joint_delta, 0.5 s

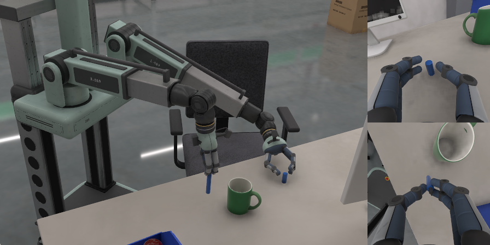R joints 2 92 138 2 -86 41, 635 -179 133, 11 2 -99, 74 -67 6, 5, tips 0 -11 146, 12 11 147, -12 9 146. L joints 7 68 247 86 -54 -30, 814 65 42, 61 -74 -27, -79 -57 -24, 27, tips 0 23 145, 12 -21 146, -12 -21 146. Torso joints 608. Camera 1134 -1211 975, -43 75 -50, 86 51 1

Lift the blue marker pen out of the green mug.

R501461500502537483495t500504499i500496499m500499499 L500471520601463373500t500500500i500500500m500500500
